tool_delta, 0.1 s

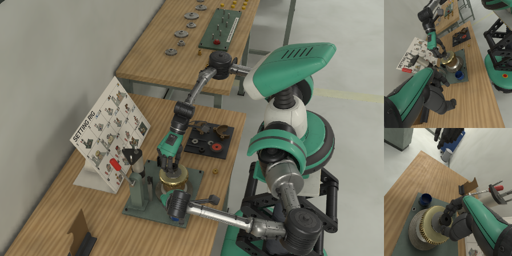R -62 1159 1063, 1 100 0, -54 0 -84, 29, tips 15 25 124, 24 69 125, 7 68 125, -10 40 61, -21 40 55. L -30 1090 788, 0 100 0, 17 0 -99, 22, tips 15 -21 124, 15 -72 125, 6 -43 74, -10 -40 66, -21 -39 60. Base. Camera 1321, 1 67 74, 100 -1 0

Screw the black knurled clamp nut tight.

R500500496499500552485t502517495i498490497m500491497r500500498l500500498 L500500500500500500499t500500500i500500500m500500500r500500500l500500500 B500500500
